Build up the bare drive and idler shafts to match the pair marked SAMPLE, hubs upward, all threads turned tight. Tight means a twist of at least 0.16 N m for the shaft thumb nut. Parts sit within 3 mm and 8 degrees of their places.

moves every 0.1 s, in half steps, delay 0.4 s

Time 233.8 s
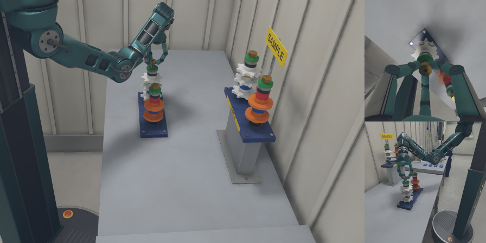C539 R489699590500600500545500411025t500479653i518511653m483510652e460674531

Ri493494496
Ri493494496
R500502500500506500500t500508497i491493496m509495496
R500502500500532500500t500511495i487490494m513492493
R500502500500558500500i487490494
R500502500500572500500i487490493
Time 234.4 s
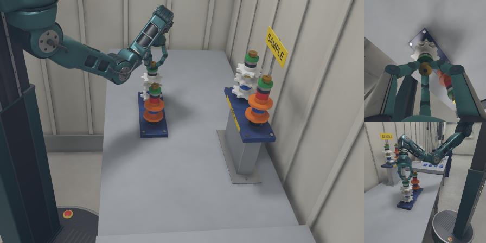C539 R489700590500600500545500411025t500479653i518511652m483510653e460675531

R500502500500576500500i487490493
R500502500500576500500i487490493
R500502500500570500500i487490493
R500502500499544498500i487490493
R500500500499518498500i487490493
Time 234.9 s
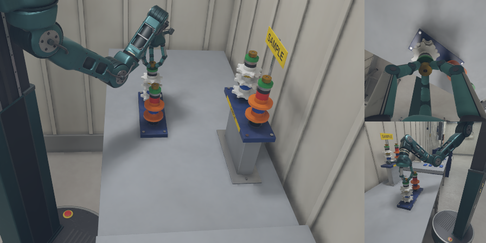C539 R489701590500600500505500400024t500480652i518510653m483510652e455680530

Ri487490493
Ri487490493
R500502500t500509496i490493495m510494495
Rt500503499i497497499m503498499
R500504500t500499500i501500500m499500500
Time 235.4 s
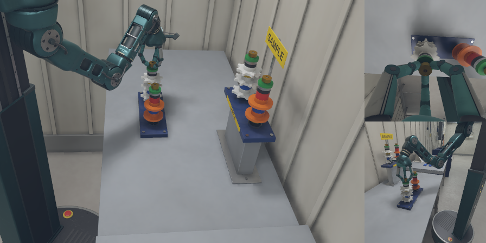C539 R489701591500600500465500407024t500480652i518510653m483510652e452681530

Rt500499500m499501500
R502502499t500498500i501501500m498501500
R502498499t500498500i502501500m498501500
R500494500500494500500t500494500i505503500m495503500
R500494500500470500500t500490500i508505500m491505500
R500498500500442500500t500492500
R502500499501428502500
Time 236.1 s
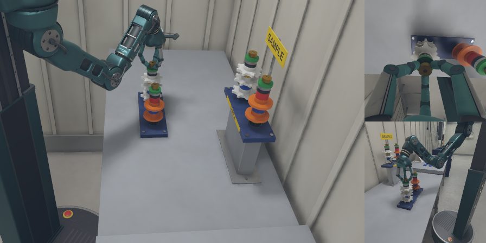C539 R489701590500600500465500406029t500477653i520511653m481511653e451682530

R502500499501424502500
R500500500501424502500
R498500497500430500500
R492500470500456500500
R488502449
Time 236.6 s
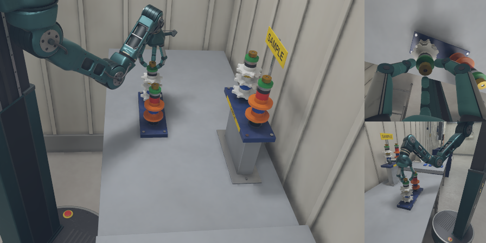C539 R489700590500600500513500401048t500468653i528516653m472516653e456678530

R506504466
R531502501
R551500516
R561502517t500506499
R544502527t500510498
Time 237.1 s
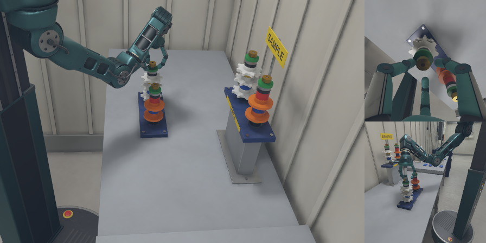C539 R488701584500600500545500411049t500467653i528516653m472516653e459679527

R515500540t500510498
R481496542t500502499
R460498535t500499500
R456500535
R456500543m506497499
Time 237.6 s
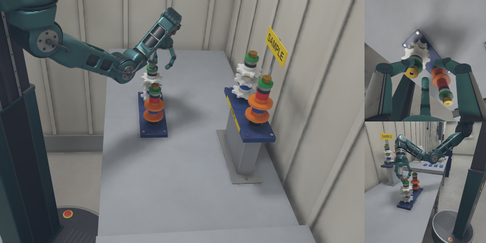C539 R497701590499600500545500411048t500468653i528516653m472516653e464671531

R458502523t500499500m510494498
R459502489m509495498
R474500460m502499499
R489498446
R491500442
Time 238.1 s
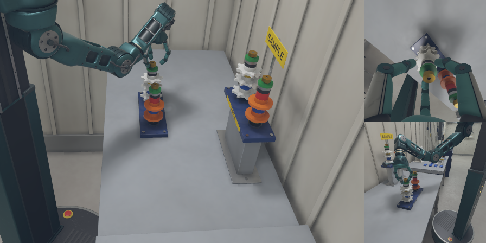C539 R488700599500600500545500411050t500468652i528516653m469518653e459671536

R486502441i493496498m499501501
R503500454i490494497
R529498471i491495497
R548500495i498499499
R551502516
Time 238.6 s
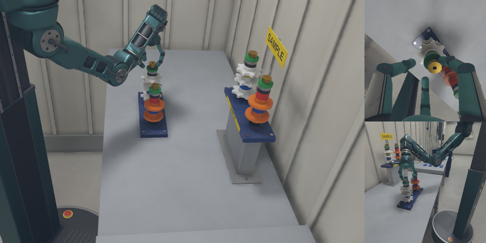C539 R483701588500600501545500411054t500468652i536521654m473516652e456680529

R553502519i502501501
R558502515
R539502523t500509499
R514500538t500509499
R482498543t500502500
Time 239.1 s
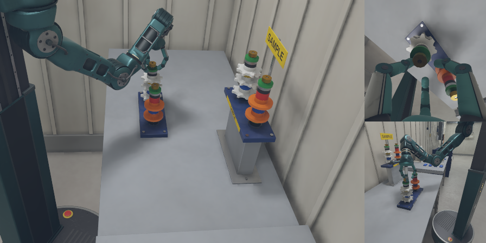C539 R490701586499600500546501411051t500461653i527515652m472516653e461676529

R461498537t500499500
R454500536
R455500541m506497498
R457500521m510494497
R459502489m509495497
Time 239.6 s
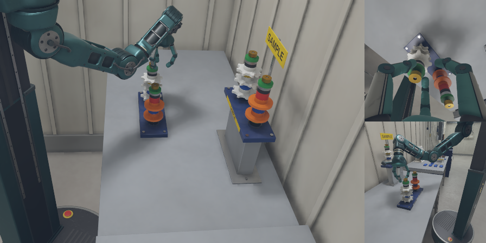C539 R496701593500600499544499410049t500469652i528516652m470518653e463670533

R474502460m503498499
R489498446m500500501
R492498444m498501501
R486502441i493496498
R503500454i490494498
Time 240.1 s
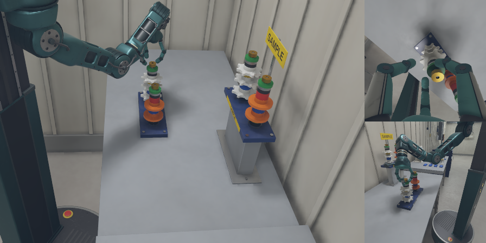C539 R484701597500600500545500411047t500468652i528516652m473515651e456675533

R529498471i491495498
R546500496i498499500
R551502516
R553500519i502501500
R558502515t500505499
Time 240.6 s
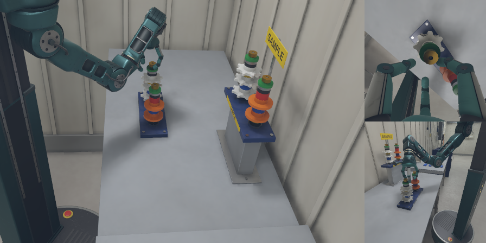C539 R484701584500600501545501411048t500468652i528516652m472516652e457680527

R539502523t500509498
R514500538t500509498
R482498543t500502499
R461498537t500499500
R456500535
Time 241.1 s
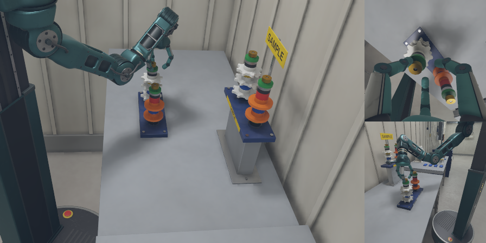C539 R496701588499600500545500411050t500465653i528516652m472516652e464672530

R455500541m506497499
R455500522m510494498
R457502491m510494498
R474502460m503498499
R489498446m499500500
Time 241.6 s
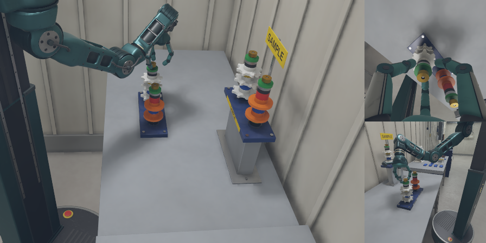C539 R489701597500600500545500411053t500468652i528516652m465520654e460670535

R492498444
R486502441i493496499
R503500454i490494498
R529498471i490494498
R546500496i497498499
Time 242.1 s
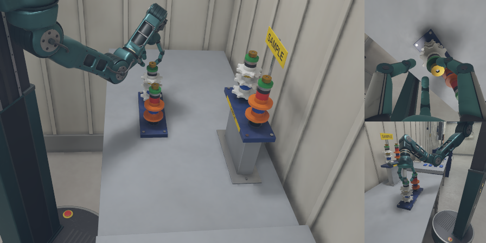C539 R484701592501600501545501411053t500468652i536521654m473516652e456678530

R551502516i501500500
R553500519
R559502514i502501501
R539502523t500509499
R514500538t500508499
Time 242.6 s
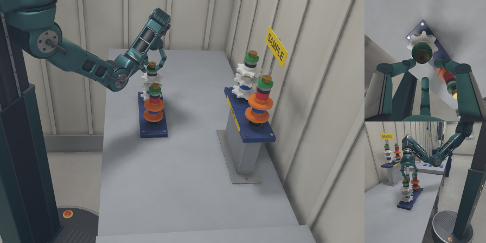C539 R488701584499600500545500411047t500466652i526515652m472516652e460678528

R482498543t500502500
R461498537t500499500
R454500536
R458500539m506497499
R477502500m510494498
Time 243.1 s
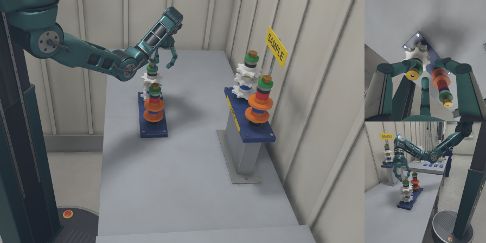C539 R497701592499600500545500410047t500469652i528516653m472516652e463670533

R496502454m511494498
R506502448m505497499
Rm501500500
Rm498501501
hold
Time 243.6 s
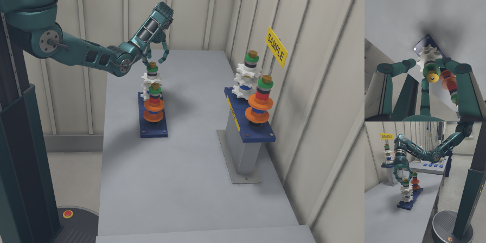C539 R488701596500600500545500411049t500468652i528516653m471517652e459674533

hold
hold
hold
hold
hold
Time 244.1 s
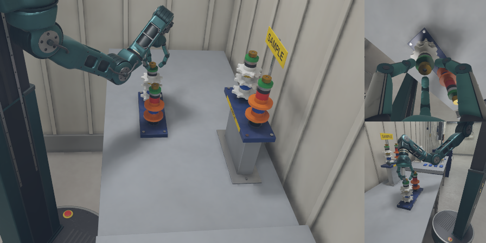C539 R489701591500600500545500410048t500468652i528516653m473516653e459675531

R499500503
hold
hold
R491502468
R486504445
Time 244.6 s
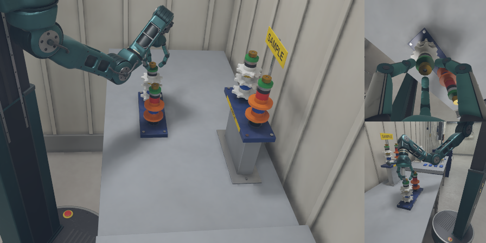C539 R489701591500600500545500410048t500468652i528516653m473516653e459675531

R505504465
R532500499
R551500516
R560502518
R543502526t500509498
